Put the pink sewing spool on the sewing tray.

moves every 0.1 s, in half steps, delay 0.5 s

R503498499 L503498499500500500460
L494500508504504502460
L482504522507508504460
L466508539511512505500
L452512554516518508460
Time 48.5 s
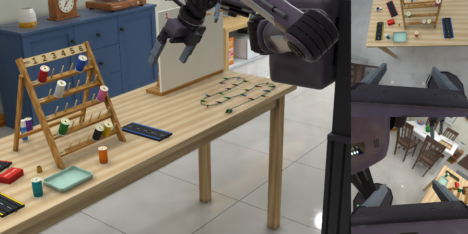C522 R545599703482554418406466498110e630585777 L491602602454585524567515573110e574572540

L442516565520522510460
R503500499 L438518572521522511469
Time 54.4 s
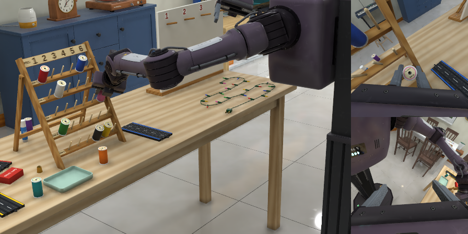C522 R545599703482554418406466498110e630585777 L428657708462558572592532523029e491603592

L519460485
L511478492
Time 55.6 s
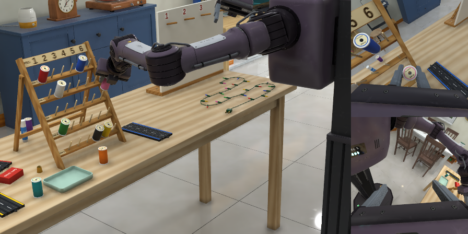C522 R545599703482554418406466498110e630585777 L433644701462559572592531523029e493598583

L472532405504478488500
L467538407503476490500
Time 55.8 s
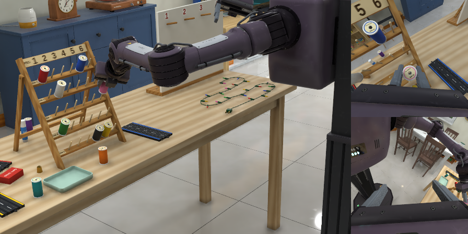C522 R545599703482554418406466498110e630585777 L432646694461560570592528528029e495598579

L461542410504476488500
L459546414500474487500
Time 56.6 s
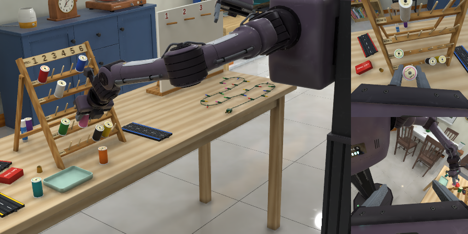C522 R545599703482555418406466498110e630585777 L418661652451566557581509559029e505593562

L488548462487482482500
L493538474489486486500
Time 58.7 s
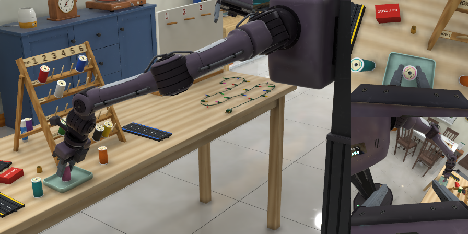C522 R545599703482555418406466498110e630585777 L406694625461588526555500583029e497603578

hold
hold
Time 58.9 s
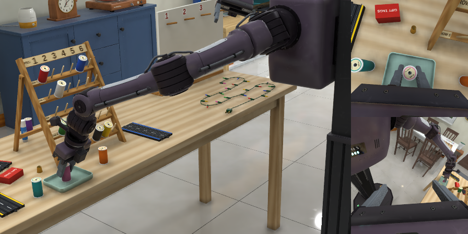C522 R545599703482555418406466498110e630585777 L406694626461588526555500583029e497603578

hold
hold
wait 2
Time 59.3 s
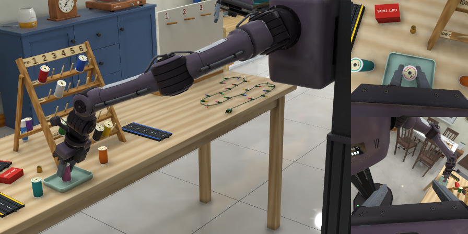C522 R545599703482555418406466498110e630585777 L406694626461588526555500583029e497603578

L503498499
L503496499
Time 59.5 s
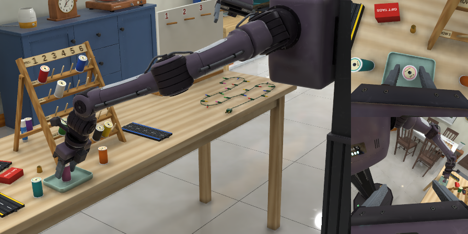C522 R545599703482555418406466498110e630585777 L406695626461588526555500583053e497603578

L511482497
L519464489
L524448483505500507500
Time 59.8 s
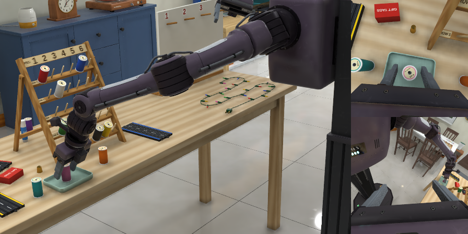C522 R545599703482555418406466498110e630585777 L406695626461588526555500583056e497603578

L530436482510500516500
L532432481514500521500
L532434482516502522500
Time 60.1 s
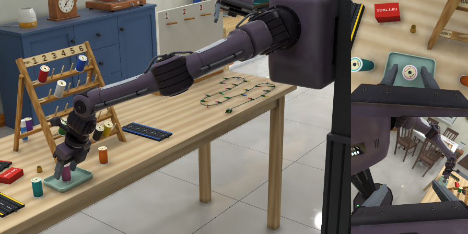C522 R545599703482555418406466498110e630585777 L407694625461588526555500583056e497603578

L532436482514502521500
L531440484512500520500
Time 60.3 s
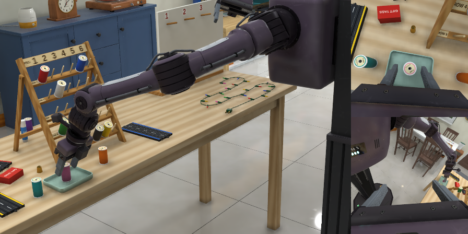C522 R545599703482555418406466498110e630585777 L409690624460588527555500583056e498601574

L525452486511500514500
L519466489507500508500
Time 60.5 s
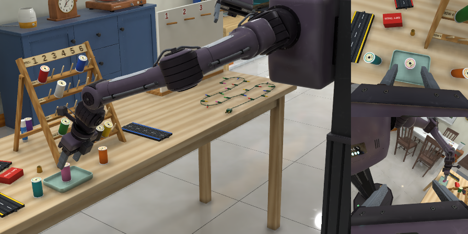C522 R545599703482554418406466498110e630585777 L411685622455585529555500584056e503597566

L510482494
hold
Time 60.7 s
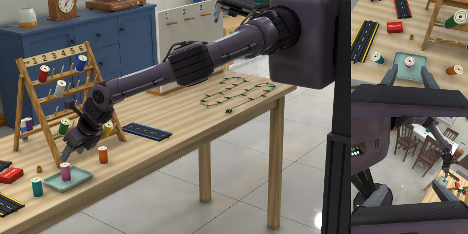C522 R545599703482555418406466498110e630585777 L415676619447577535555500583056e508591559

L502498501
hold
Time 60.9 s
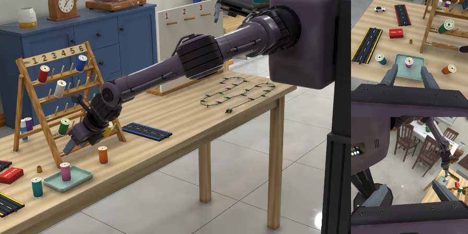C522 R545599703482554418406466498110e630585777 L418669618442572538555501583056e514586554

hold
hold
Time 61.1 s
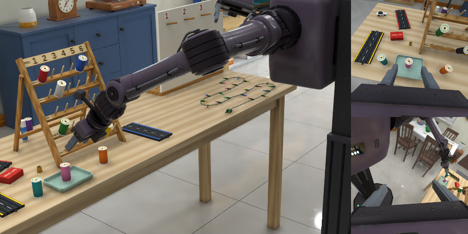C522 R545599703482555418406466498110e630585777 L420666617440570540555500583056e517583552

hold
hold
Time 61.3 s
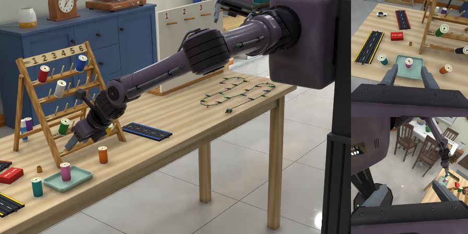C522 R545599703482555418406466498110e630585777 L420667617440570540555500583056e517582551

hold
hold
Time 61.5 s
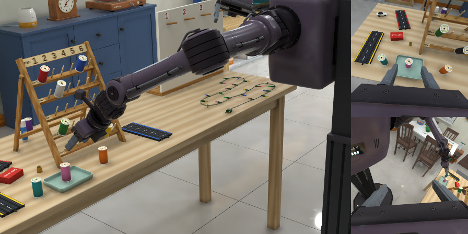C522 R545599703482555418406466498110e630585777 L420667617440570540555500583056e517582551

hold
hold
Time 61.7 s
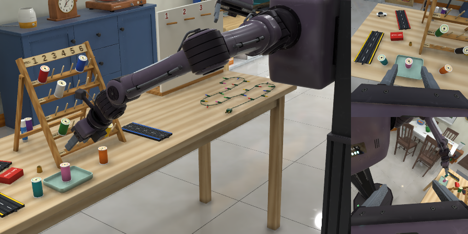C522 R545599703482555418406466498110e630585777 L420666617440570540555500583056e517582551

hold
hold
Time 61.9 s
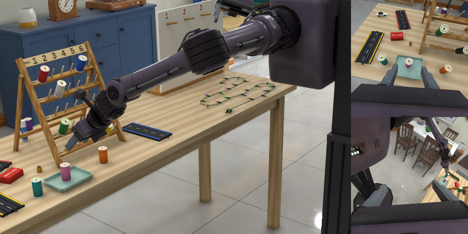C522 R545599703482555418406466498110e630585777 L420666617440570540555500583056e517582551

hold
hold
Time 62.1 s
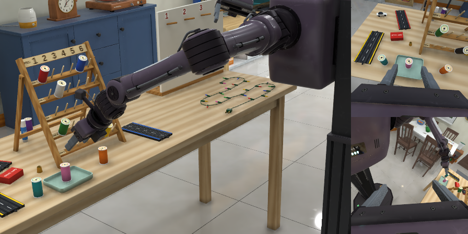C522 R545599703482555418406466498110e630585777 L420666617440570540555500583056e517582551

done
